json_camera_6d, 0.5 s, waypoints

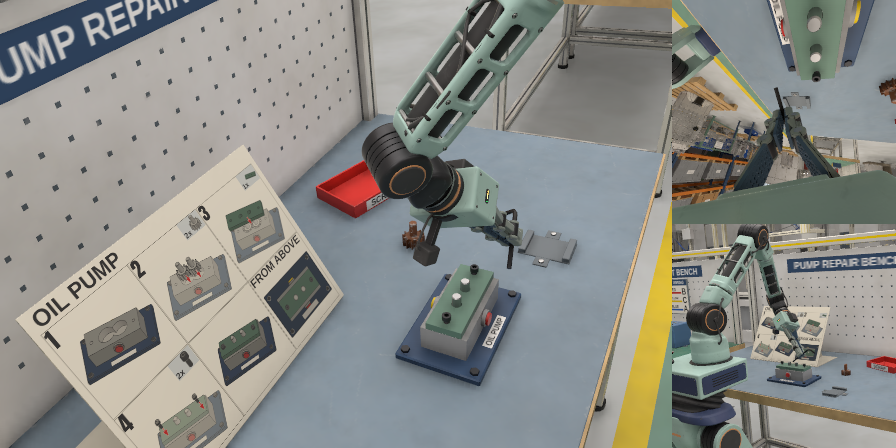R 251 16 912, 65 32 69, -74 5 67, 5. Base. Camera 702, -11 -81 -57
{"arm": {"position": [0.251, 0.016, 0.912], "rotation": [-0.179, 0.948, -0.263, -0.740, 0.046, 0.671], "gripper": 0.005}, "base": [0.000, 0.000, 0.000]}

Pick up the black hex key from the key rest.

{"arm": {"position": [0.233, 0.026, 0.892], "rotation": [0.412, 0.708, -0.574, -0.561, 0.694, 0.452], "gripper": 0.000}, "base": [0.000, 0.000, 0.000]}
